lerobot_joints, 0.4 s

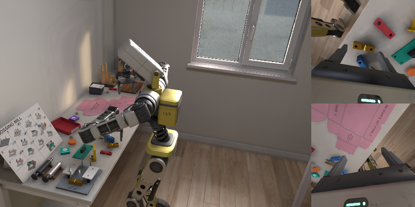R joints 71 86 -62 122 94 -99 81, 330 -370 231, -1 0 -100, -71 -70 1, 104. L joints 64 22 -93 120 62 -91 35, 279 28 59, 0 0 -100, 90 45 0, 90. Torso joints 445. Base. Camera -282 1430 1072, 19 -88 -44, -97 -24 6
{"right_j1.pos": 70.9, "right_j2.pos": 86.3, "right_j3.pos": -61.6, "right_j4.pos": 121.7, "right_j5.pos": 94.1, "right_j6.pos": -99.0, "right_j7.pos": 80.8, "right_grip.pos": 94, "left_j1.pos": 63.7, "left_j2.pos": 22.1, "left_j3.pos": -93.3, "left_j4.pos": 120.1, "left_j5.pos": 62.2, "left_j6.pos": -91.0, "left_j7.pos": 34.9, "left_grip.pos": 81, "t1.pos": 445.0, "forward.pos": 0.0, "left.pos": 0.0, "turn_left.pos": 0.0}

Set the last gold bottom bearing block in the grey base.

{"right_j1.pos": 70.9, "right_j2.pos": 86.3, "right_j3.pos": -61.6, "right_j4.pos": 121.7, "right_j5.pos": 94.1, "right_j6.pos": -99.0, "right_j7.pos": 80.8, "right_grip.pos": 94, "left_j1.pos": 62.5, "left_j2.pos": 22.3, "left_j3.pos": -94.1, "left_j4.pos": 118.2, "left_j5.pos": 61.0, "left_j6.pos": -89.3, "left_j7.pos": 33.4, "left_grip.pos": 81, "t1.pos": 445.0, "forward.pos": 0.0, "left.pos": 0.0, "turn_left.pos": 0.0}
